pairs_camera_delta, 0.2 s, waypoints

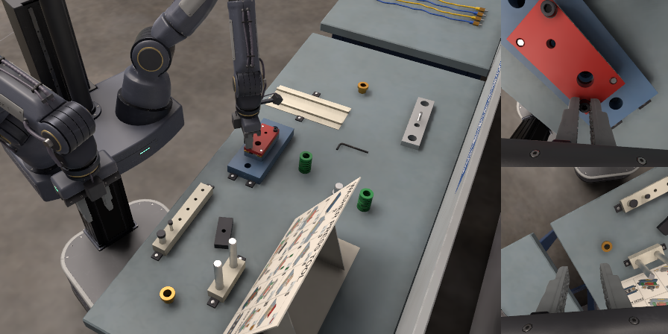R -305 84 1031, 0 67 74, 77 -48 43, 35. L -7 -74 1541, 0 67 74, 24 72 -65, 11. Base. Camera 1165, 0 -68 -74

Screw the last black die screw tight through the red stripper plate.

R: position x=+0 y=+0 z=+0 | L: position x=+0 y=+1 z=+0 rotation rx=-0.5 ry=+0.3 rz=-0.3 grip=+12 | base forward=+0 left=+0 turn_left=+0.0
